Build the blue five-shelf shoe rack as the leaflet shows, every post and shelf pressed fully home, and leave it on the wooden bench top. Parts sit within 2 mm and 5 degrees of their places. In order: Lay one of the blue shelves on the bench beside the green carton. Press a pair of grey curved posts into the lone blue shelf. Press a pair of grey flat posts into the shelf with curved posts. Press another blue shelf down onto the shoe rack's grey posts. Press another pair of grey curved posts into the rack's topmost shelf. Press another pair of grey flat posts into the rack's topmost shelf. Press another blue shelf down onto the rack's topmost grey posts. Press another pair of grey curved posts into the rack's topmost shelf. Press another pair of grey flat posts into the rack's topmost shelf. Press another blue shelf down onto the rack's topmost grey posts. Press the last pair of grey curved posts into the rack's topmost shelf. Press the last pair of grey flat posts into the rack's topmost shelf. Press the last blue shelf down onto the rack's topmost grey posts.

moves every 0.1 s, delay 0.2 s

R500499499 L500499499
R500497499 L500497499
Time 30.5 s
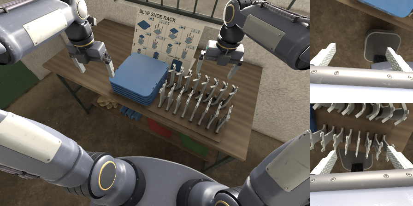C557 R554606354500600500597500477110e570536278 L442603354500600500597500477110e425531279

R500492499e500493501 L500492499e500493501
R500485499e500484500 L501484499e500484501
R501478499e500479500 L500478499e500478501
R501473499e500478500 L500473499e500478500
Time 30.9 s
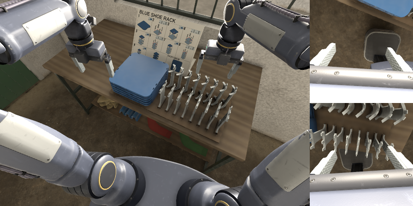C557 R554606354500600500597500477110e570536278 L442603354500600500597500477110e425531279

R500473499e500479500 L500474499e500479500
R500477499e500479500 L500477498e500479500
R500478499e500479500 L500478498e500479500
R500479498e500480500 L501479499e500479501
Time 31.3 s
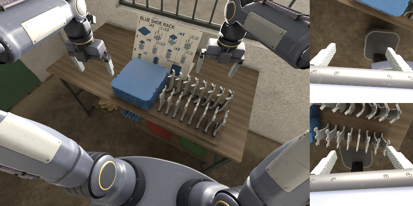C557 R554605354500600500597500477110e570536278 L442602354500600500597500477110e425531278

R500478499e500479500 L501477499e500479501
R501478499e500479501 L500478499e500479501
R500479499e500480501 L500479499e500479501
R500480498e500479500 L500480499e501479501
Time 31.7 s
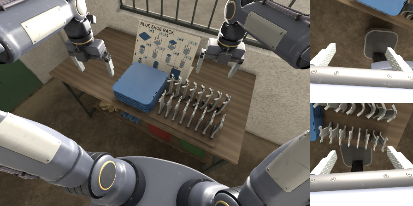C557 R554604354500600500597500477110e570536278 L442601354500600500597500477110e425531278

R500483498e500479501 L500483499e501479501
R501488499e500483501 L500488499e500482502
hold
hold
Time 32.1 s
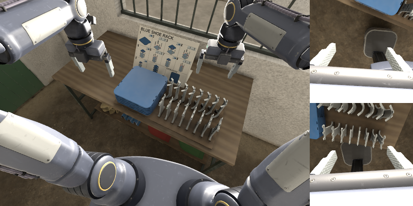C557 R554606354500600500597500477110e570536278 L442603354500600500597500477110e425531279

hold
hold
hold
R506505494500496500460 L513505498500506500460
R514512489501491500460 L527512498501513500460
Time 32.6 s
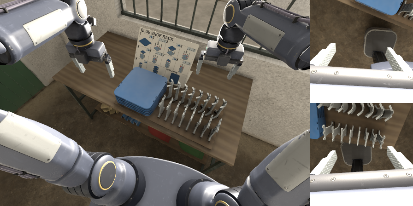C557 R554606354500600500597500477110e570536278 L442603354500600500597500477110e425531279

R524519484501487500460 L542520497501519500460
R530523481501484500460 L551525497501524500500
R533526479501482500460 L558528498501527499500
R533527478501481500473 L559528498501529499460
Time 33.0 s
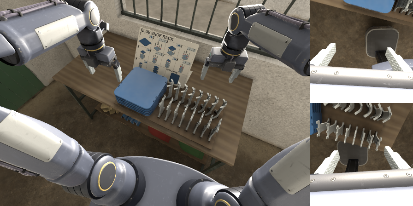C557 R562614349500600501600500495077e575535273 L457612353500600501588500453100e427532284

R532527477500480500500 L559527498501530499464
R530526477500479500500 L560527499501532499500
R529525478501477500500 L560527501501533499500
R527524478501477500500 L558526501500533499500
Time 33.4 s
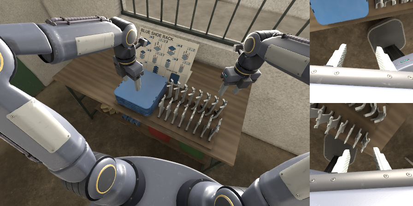C557 R576626339499600502597500524050e581535267 L483624353501600501559500419050e434534299

R527525476501476500500 L559527501500535498500
R526525477501476501500 L558527501501535498500
R525525477501476501500 L558527501501535498500
R525525476501477500500 L558527501500535498500
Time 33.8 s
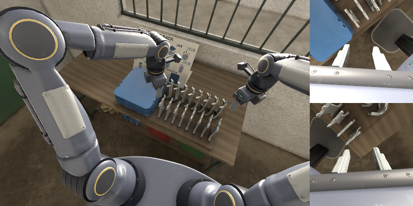C557 R586636331498600503585500553050e585536262 L505634354503600500519500402050e448541315

R526525475501477500500 L557527500500534498500
R524523477501479500500 L552525499501531499500
R519520481500483500500 L542521498501525499500
R513514487500488500500 L529515498500517499500
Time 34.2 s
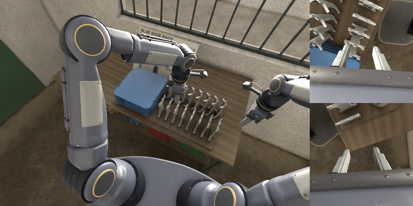C557 R598648320496600503560500580050e589537260 L532647353504600498463500407050e464553328

R506506493500494500500 L514506500500508499500
hold
hold
hold
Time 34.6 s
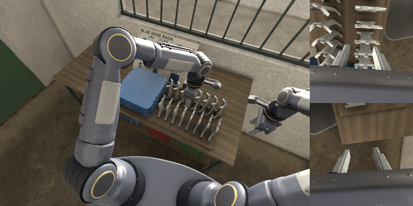C557 R602652317495600503551500586050e591539260 L540651353504600497449500414050e471559331

hold
hold
L498499499
R498498499 L497498499
hold
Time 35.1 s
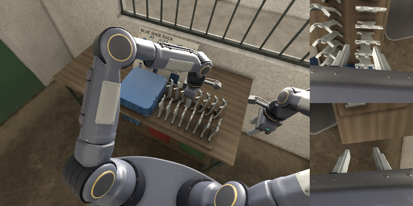C557 R602652317495600502551500586050e591539260 L540651353504600497449500414050e471558331

hold
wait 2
B502504500
B506511501
R498499500 L498500500 B510520501
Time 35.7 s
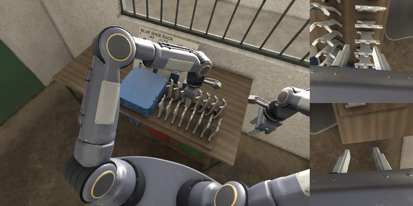C557 R602652317495600502551500586050e591538261 L539651353504600497449500414050e470558331

B514529501
B518536502
B521542503
B523548503
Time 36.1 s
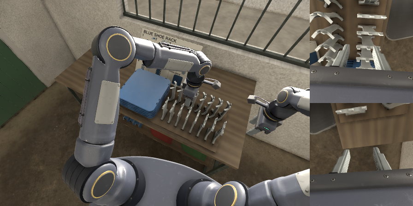C557 R601652317495600502551500586050e591538261 L539651354504600497449500414050e470558331

B526554502
B528557503
B530560503
B532564503
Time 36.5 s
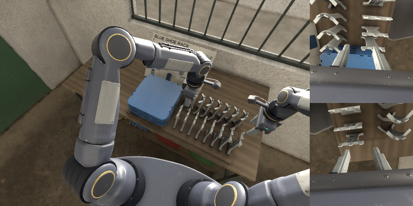C557 R602652317495600502551500586050e591538260 L539651353504600497449500414050e470558331

B531563503
B531564504
B530562504
B530560503
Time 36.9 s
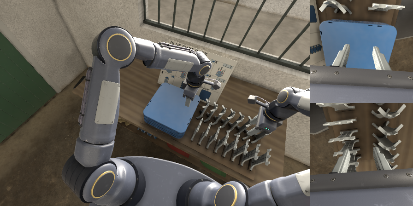C557 R602652317495600502551500586050e588538262 L540651353504600497449500414050e467558333

B527555503
B525551503
B523546502
B519538502
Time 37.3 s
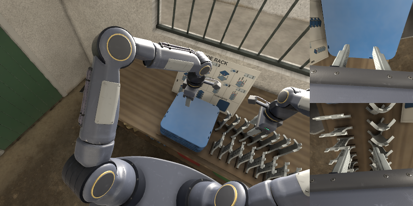C557 R602652316495600502551500586050e589538262 L540651353504600497449500414050e468558332

B515531502
B512524501
B508516501
B504508501
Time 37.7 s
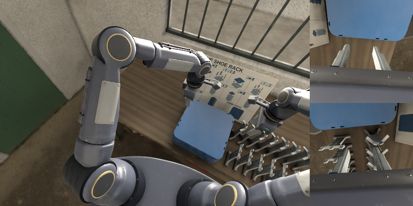C557 R602652316495600502551500586050e590538261 L540651353505600497449500414050e470558331

hold
hold
hold
hold
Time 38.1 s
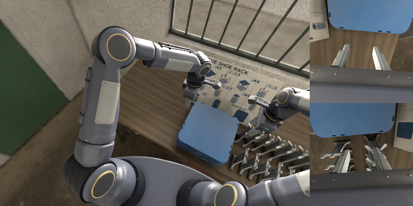C557 R602652316495600502551500586050e591538260 L540651353505600497449500414050e470558331

hold
hold
hold
R499513500 L499513499
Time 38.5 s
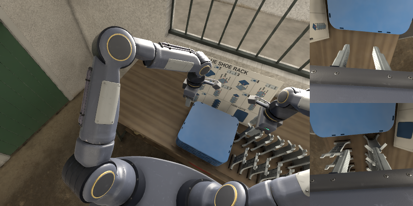C557 R602652317495600502551500586050e591538260 L540651353504600497449500414050e470558331

R499528500 L500528500
R499542501 L501543501
R499549502 L501550501
R499549501 L500550500
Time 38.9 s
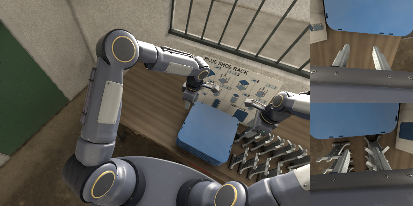C557 R602665317495600502551501586050e595543267 L540665353504600497449500414050e473563334

R499542500 L500542500
R497530500 L500531499
R496518501 L501519498
R494507503 L504507496
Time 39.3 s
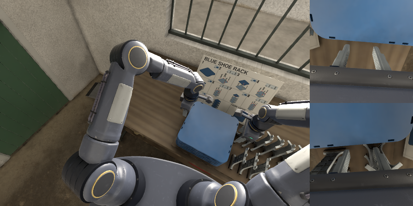C557 R601681317495600502551501586050e600553279 L540680353504600497449500414050e479573337

R492502503 L506502495
R494499502 L505499496
hold
hold
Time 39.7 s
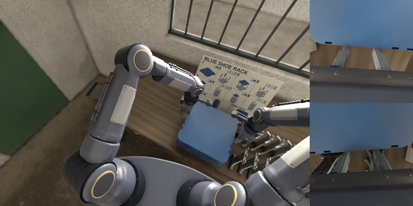C557 R600683318496600502551500586050e600554282 L541683353503600498449500414050e481574337

R494486503 L505486496
R494472503 L505473496
R494461502 L505461495
R493460502 L504459495
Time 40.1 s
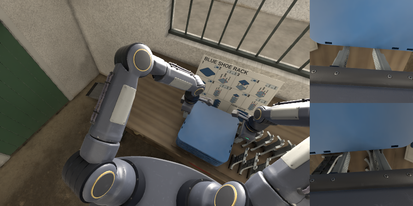C557 R600678318496600502551500586050e598551279 L541678353503600498449500414050e480571336

R489467505 L501466498
R484476508 L495476501
R471489515 L482489508
R458498522 L469498515
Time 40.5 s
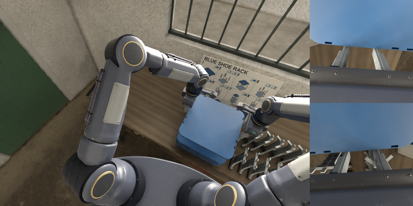C557 R598664320497600502551500586050e594544271 L539664355503600498449500414050e475564334

R447505528 L458505521
R441508531 L452508524
R440509532 L451509524
R441510532 L451510524e463508508
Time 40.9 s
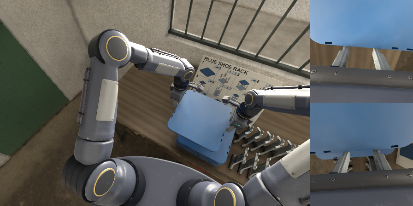C557 R581667329497600501551501586050e588545282 L522667364503600498449500414050e462563336

R440512532 L451512525
R440512532 L451513525
R441513531 L452514524
R441514532 L452515524
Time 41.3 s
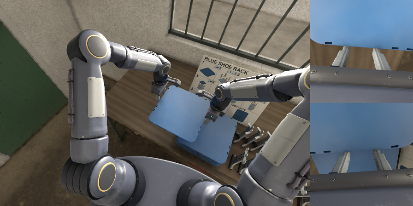C557 R559672341497600501551501586050e577551297 L500672376503600498449500414050e448567339

R440515532 L452516525
R442515531 L453517524
R442517531 L453519524
R443519531 L454521523
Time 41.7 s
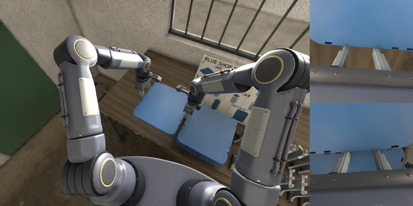C557 R534681355497600501551501586050e562560310 L475680390503600498449500414050e436573341

R443521531 L455523524
R445524529 L457526523
R451528526 L462530519
R460530521 L471532514
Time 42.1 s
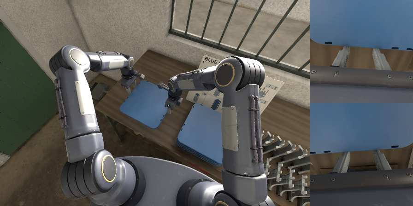C557 R516690366497600501551501586050e547574320 L456689400503600498449500414050e428585343

R473527514 L484529507
R485521508 L496524501
R492514504 L504517498
R495509503 L506512496
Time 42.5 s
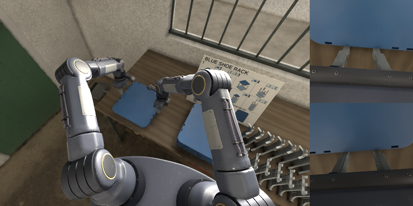C557 R505703371497600501551501586050e538588324 L446703406503600498449500414050e425597345

R495503503502500502500 L507505496
hold
R495500502502500502500 L507501496
hold
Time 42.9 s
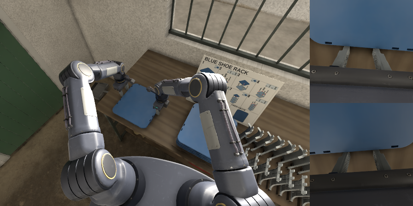C557 R505705372497600501550501586050e538591325 L446705406503600499450500414050e426600346

hold
R500499499 L500500499
R504497496 L495497501
R507487495 L492487502
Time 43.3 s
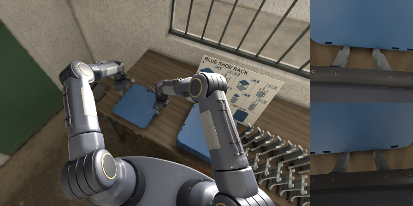C557 R505705372496600502550500586050e538590325 L446705406504600498449500414050e426600346

R508476495500501500538 L495475501500499500538
R511470498500507500500 L506469498500498500500
R516469500500515500500 L516468494500497500500
R523470502500526500500 L526470489500494500500e505475496
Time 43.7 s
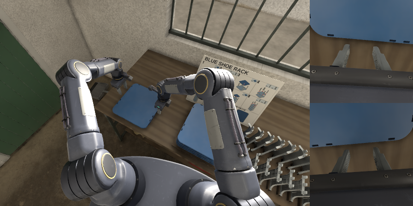C557 R508697370496600503554500584050e542582323 L445697407504600498451500413050e425595345

R526472504499534500500 L534472486500492501500e511475497
R525476506499537499500 L535476485500491501500e513477497
R523479507499538499500 L534479485500491501500
R521481507499539500500 L531481486500491501500
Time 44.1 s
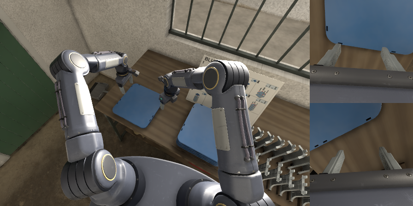C557 R519685373498600504589500546088e544572319 L459684401504600498462500408088e428583343

R519483507499539500500 L530482486500491501500
R518484507499539500500 L528483485500491500500
R516485507499539500500 L527484486500491500500
R516485508500539500500 L527485486500491501500
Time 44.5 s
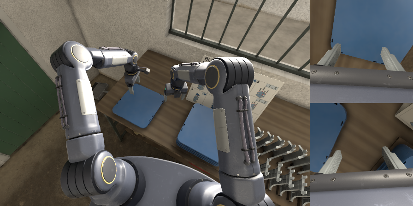C557 R526679375500600503600500497088e543568316 L470678396503600499473500404088e434575341

R516485507499539500500 L527486486500491501500
R518485508499539500500 L528485486500491501500
R519485508499539500500 L529484486500491501500
R520484507500539500500 L531484486500491501500
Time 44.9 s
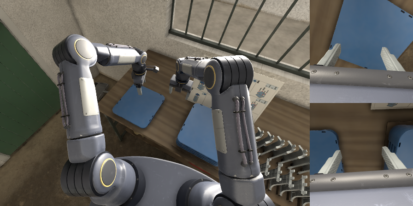C557 R533672379501600501582500442088e541567315 L481672391502600500486500401088e441569339

R522482507500539501500 L532483485500491501500
R525481506500537501500 L535480485500491501500
R526481506500535501500 L537480486500492500500
R523483504500529500500 L532483489500494500500
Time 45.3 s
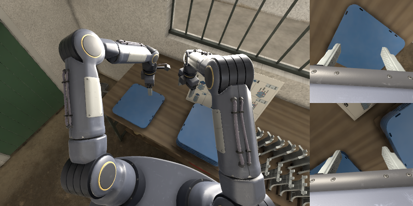C557 R542665383500600500538500407088e542566315 L494665385500600500500500400088e449563336

R517488502500520500500 L522488492500496501500
R509493500500510500500 L512493495
R503497500500503500500 L504498497500499500500
hold
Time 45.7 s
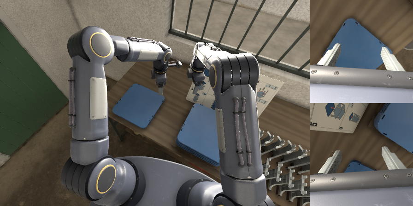C557 R550660384500600500507500400088e544565314 L505659381500600500506500400088e455561335

R500500499
L500499499
hold
R501500498 L501499499
hold
